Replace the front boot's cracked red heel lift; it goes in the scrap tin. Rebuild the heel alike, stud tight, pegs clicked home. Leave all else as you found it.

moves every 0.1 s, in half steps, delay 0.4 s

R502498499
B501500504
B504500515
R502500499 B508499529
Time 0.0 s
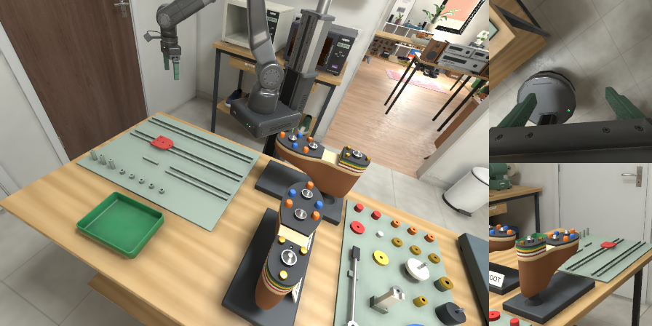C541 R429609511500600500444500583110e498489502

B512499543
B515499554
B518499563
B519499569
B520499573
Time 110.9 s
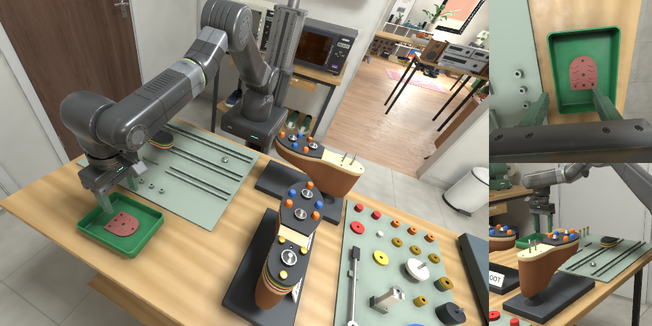C541 R442618340500600500462500407068e494522411

R505504612
R505504610
R505504610
R505502610
R504502608500502500500
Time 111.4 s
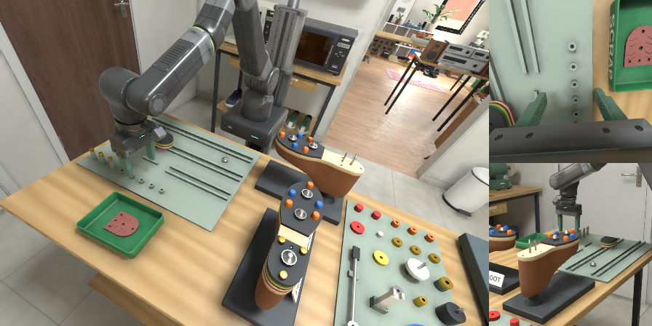C541 R443619371500600500460500408076e495506428

R505504601
R505502577
R503500549
R503500525
hold
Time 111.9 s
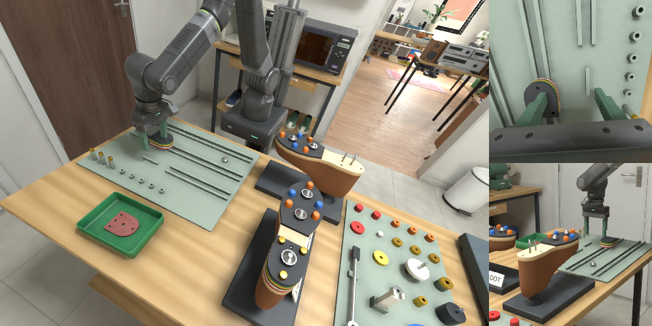C541 R444620401500600499459499409076e496496443

hold
hold
hold
R502510499
R503522501
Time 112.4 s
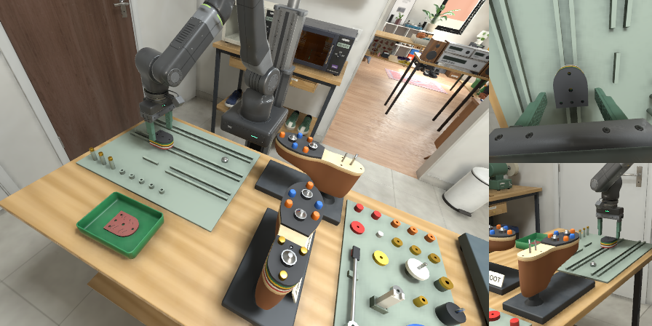C541 R444621410500600499460500409076e497495446

R503530501500502500500
R501534502
R500532500
R501524502
R503514501
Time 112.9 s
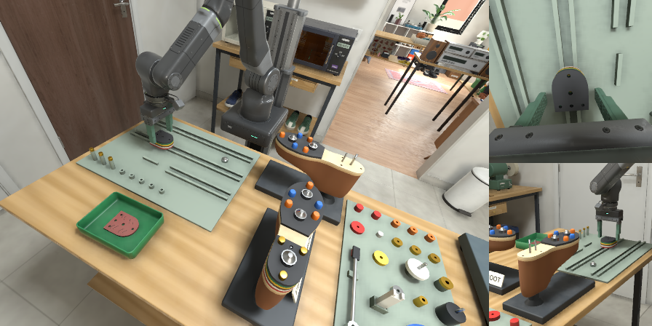C541 R444625410500600500459500409076e495496444

hold
hold
R501498502500500500460
R501498502500500500460
R503498501500500500460
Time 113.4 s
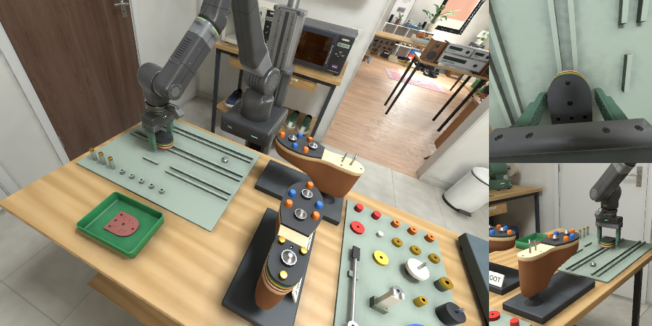C541 R444631410500600500459500409076e492499441

R503498501
R501498502500500500460
R501498502500500500490
R501498502500500500490
R503498501500500500490
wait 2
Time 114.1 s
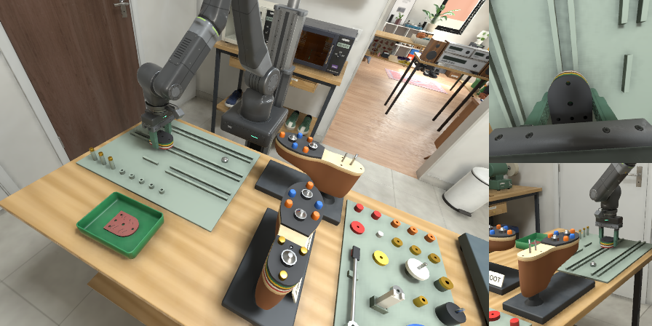C541 R444631410500600500459500409058e492499441

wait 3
R501476502
R504454500
R522442494
R542440487
R566440481
R581442476
R589444472
R591446473500500500500
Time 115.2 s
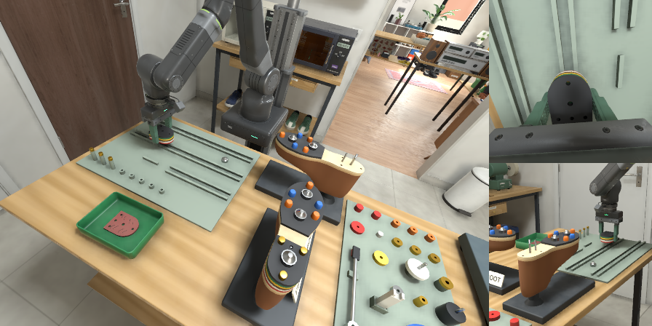C541 R447622409500600500459500409058e500493446

R591448473
R592450471
R592452471
R591450473
R590450472
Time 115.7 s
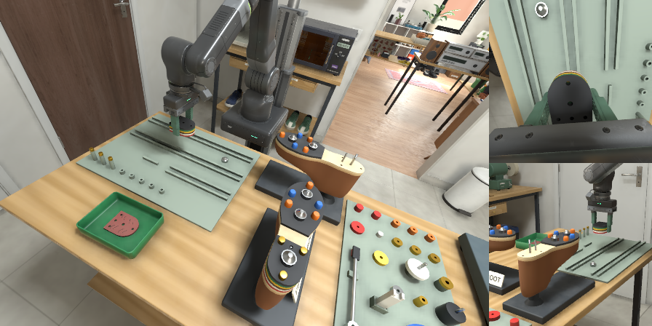C541 R470606401499600500459500409058e517486455

R592450471
R592452471
R592452471
R594456470
R596460469
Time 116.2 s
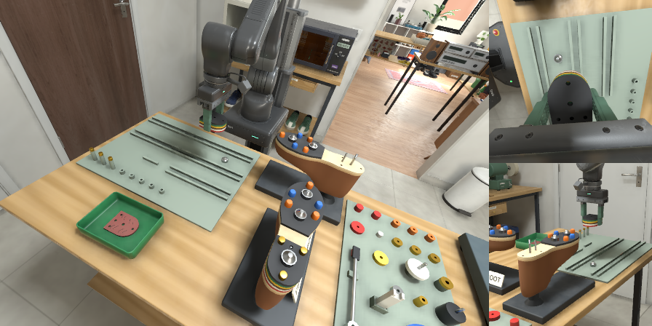C541 R495593393499600500459500409058e528482464

R596464469
R598468468
R599474467
R599478467499502498500
R599482467
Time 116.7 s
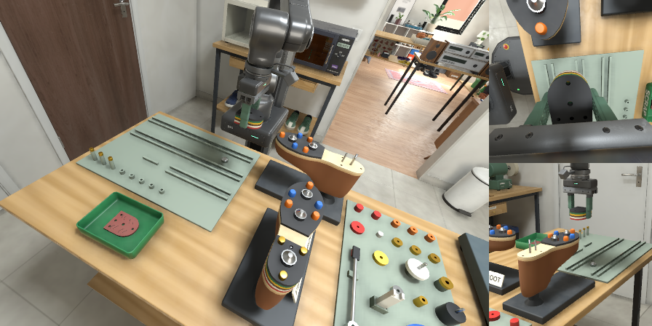C541 R520581385499600500459500409058e534481467

R601488466
R601492466
R601496466
R599502467
R600510469
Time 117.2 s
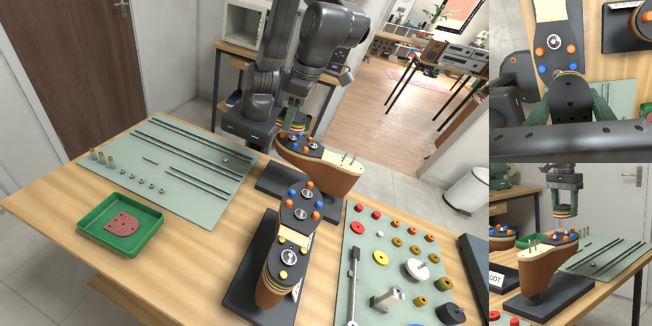C541 R547575376500600500458500409058e541483461

R595514472
R587518473
R563516480
R541510488
R518504496
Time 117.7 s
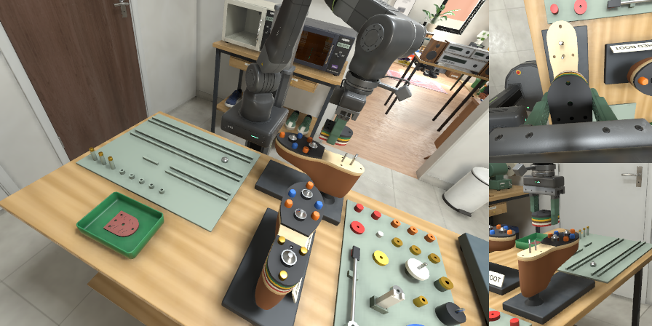C541 R575576367500600500458500409058e552488450

R504500500
hold
hold
hold
hold
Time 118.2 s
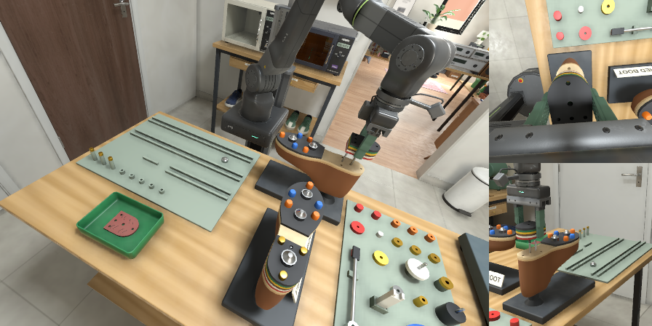C541 R588580363500600500458500409058e558491446

R496498502
R495498503
hold
R499498503
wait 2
R499502503
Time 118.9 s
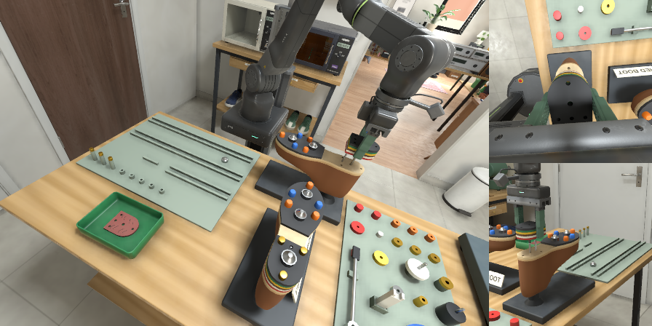C541 R588580363500600500458500409058e558491446

R499508503
R499512503
R501510502
R500510500
R498512501
R496508502
hold
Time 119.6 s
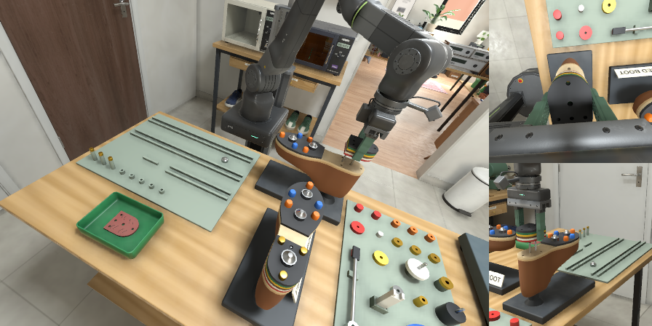C541 R588582363500600500458500409058e558492445

hold
R499510503
R497520503
R497528503
R497528503
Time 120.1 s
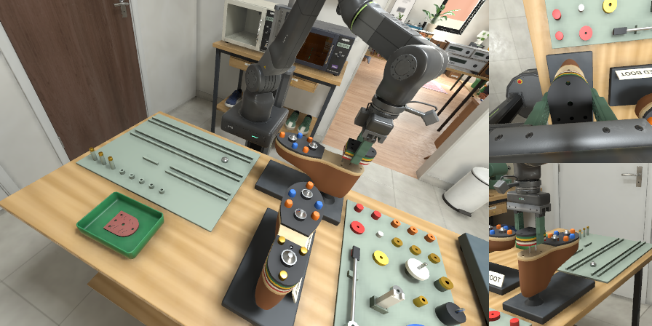C541 R588584363500600500458500409058e558492445

R496524502
R496516502
hold
R499502503
hold
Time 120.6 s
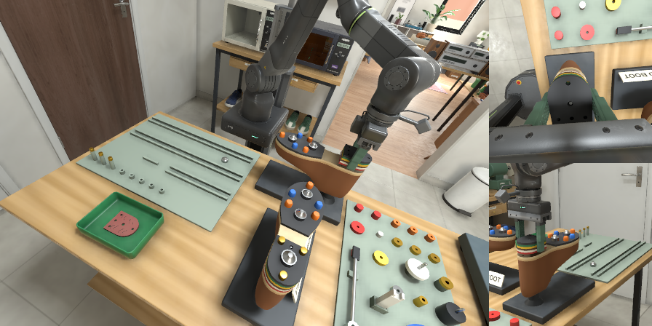C541 R588591363500600500458500409058e559493443

hold
R497500503501500502514
hold
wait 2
R500498500
hold
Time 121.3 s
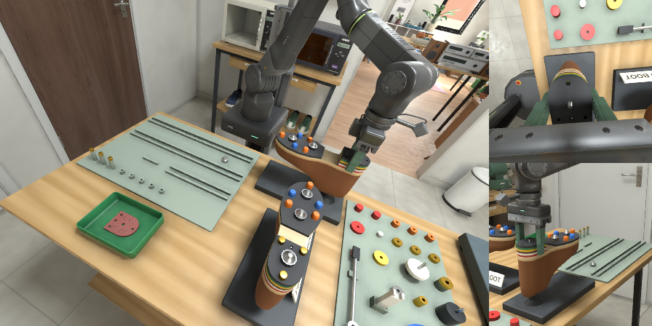C541 R588591363500600500458500409058e560493442

hold
hold
R499478503
R499458503
R497440503
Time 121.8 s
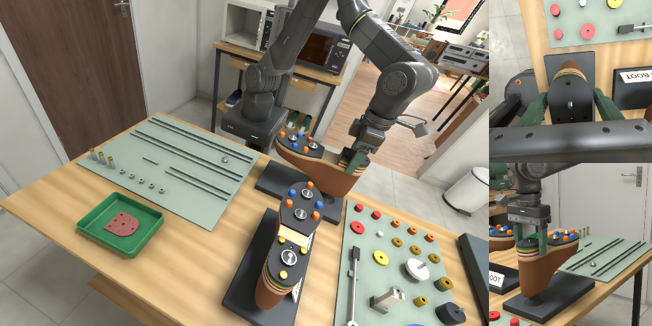C541 R588592363500600500458500409072e560494442

R495432503
R478440510
R456456520500500500466
R430472530500496500500
R411482537500490500500
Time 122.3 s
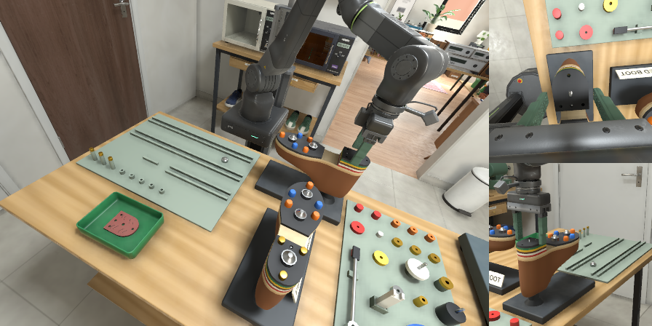C541 R587578363500600500458500409072e558491446

R402488541500486500500
R400492542500486500500
R402496541500488500500
R402496541500490500500
R402498541501490502500
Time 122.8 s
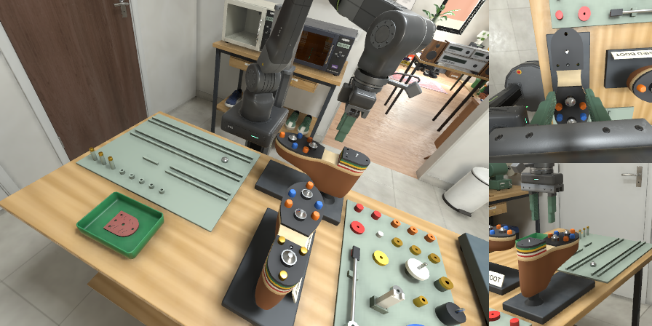C541 R569573371500600500464500407038e547485457

R402504541501488502500
R404514540500488500500
R406526539500488500500
R411542537501488502500
R420558532501488502500
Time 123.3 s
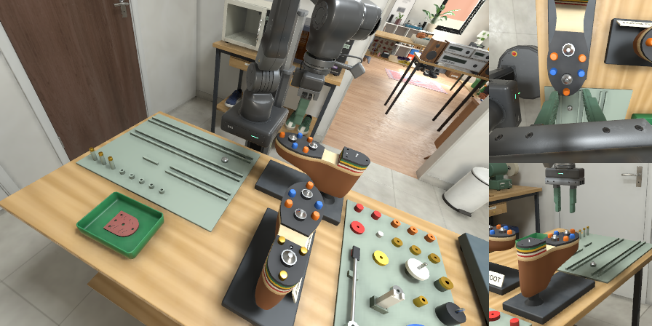C541 R542572382500600500474500403038e537481468

R432572529499488503500
R441582525499488503500
R452588520500488500500
R459594517500490500500
R461596516500490500500
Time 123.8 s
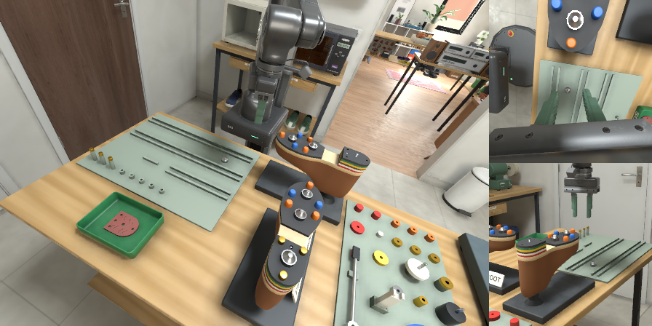C541 R519586391500600500486500401038e533481470

R464594517501490502500
R465592516499490503500
R469584514498490501500
R476564511500494500500
R484540508500496500500
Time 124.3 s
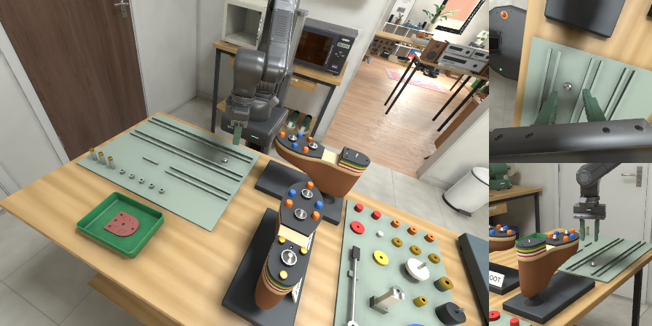C541 R507611396500600501496501400038e529485454

R492518506
hold
hold
hold
hold
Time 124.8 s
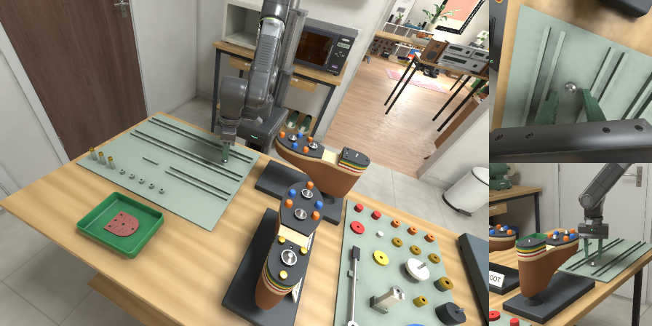C541 R502627398500600500502500400038e525490442

hold
R502500499
hold
hold
R501498502
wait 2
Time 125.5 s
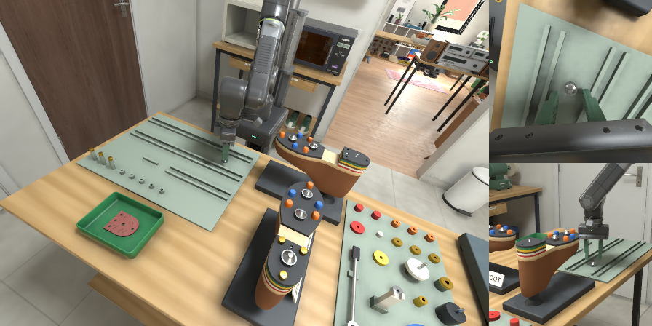C541 R502627398500600500502500400038e525490442

R501512502
R501526502
R501530502
R501528502
R500516500
hold
R499498503
R499498503500500500462
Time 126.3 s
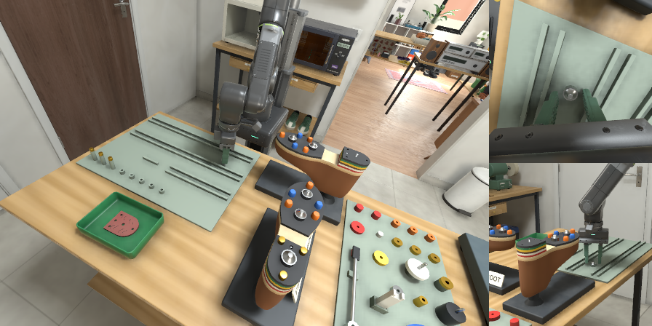C541 R502633398500600500502500400038e525493436

hold
hold
hold
hold
hold
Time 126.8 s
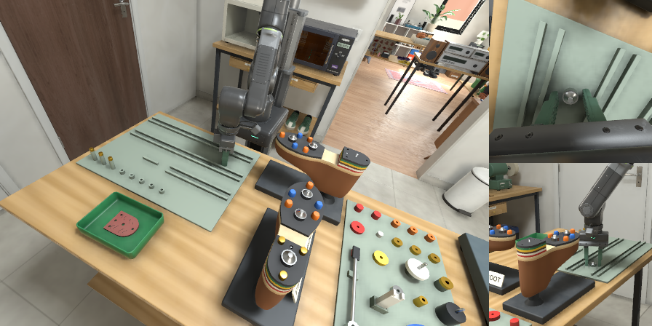C541 R502633398500600500502500400038e524493436

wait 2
R501476502
R503450501
R514426498
R525412493
R536402488
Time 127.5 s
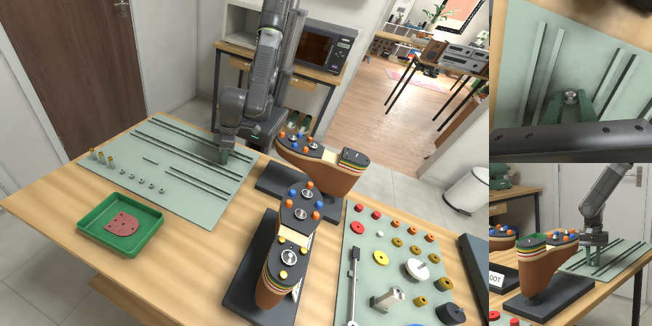C541 R502633398500600501502501400023e525492437

R544400482
R549400482
R551402481
R554404479
R560410477
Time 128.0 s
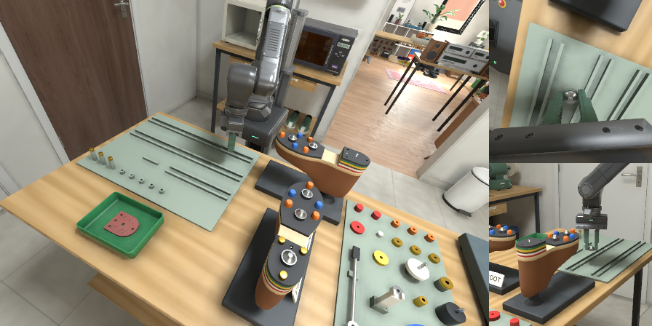C541 R508610396500600500502500400023e530484457

R567418473
R576426469
R585438465
R591450463
R597464462
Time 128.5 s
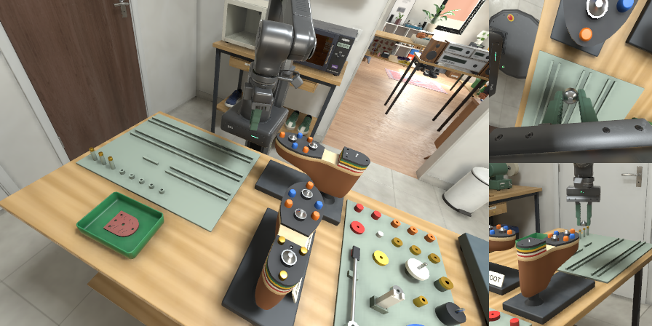C541 R524585389500600500502500400023e534481470

R601478460
R602490459
R602500459
R602510459
R601520460
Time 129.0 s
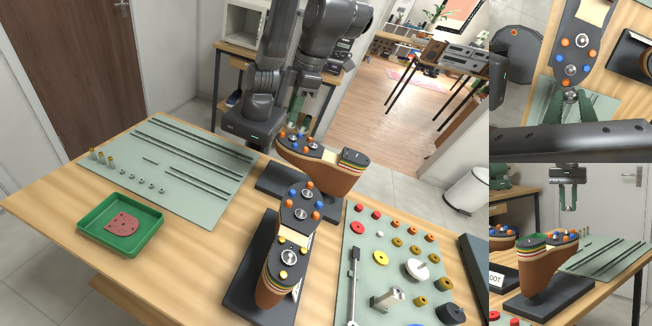C541 R548570379499600501502501400023e540482465

R594530461
R585536465
R562532476
R538524487
R517512494
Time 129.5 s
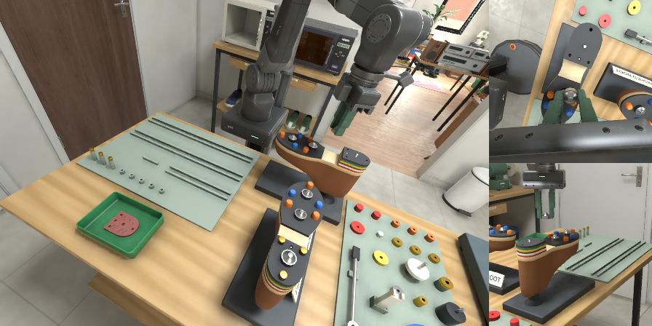C541 R577573368499600501502501400023e553488451

hold
hold
hold
hold
hold
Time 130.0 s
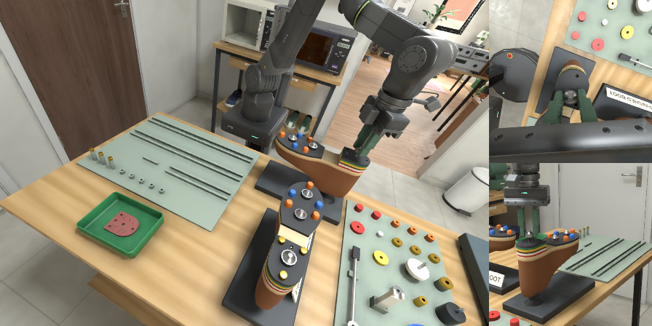C541 R589580363500600501502501400023e559492445

R497498503
hold
R496498502
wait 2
R499502503
R499508503
